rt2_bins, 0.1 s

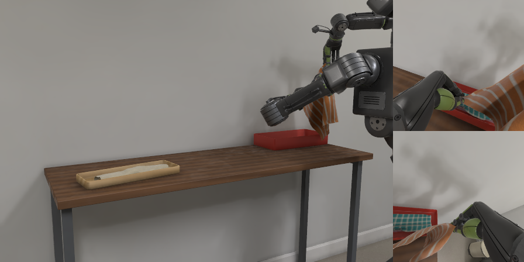R 476 -123 410, 6 -4 -100, 83 -55 7, 0, tips 15 44 125, 27 49 125, 4 49 125, -13 47 122, -27 49 109. L 469 31 232, 51 -55 -66, -81 -57 -14, 0, tips 14 -40 125, 20 -50 125, 4 -48 126, -13 -47 122, -28 -49 109. Base. Camera -851 1285 376, 88 -45 -16, -46 -89 0

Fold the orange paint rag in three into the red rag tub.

0 128 127 127 127 128 133 255 128 128 128 128 128 128 128 128 128 128 128 128 128 128 128 127 133 132 136 131 125 255 128 128 128 128 128 128 128 128 128 128 128 128 128 128 128 128 128 128
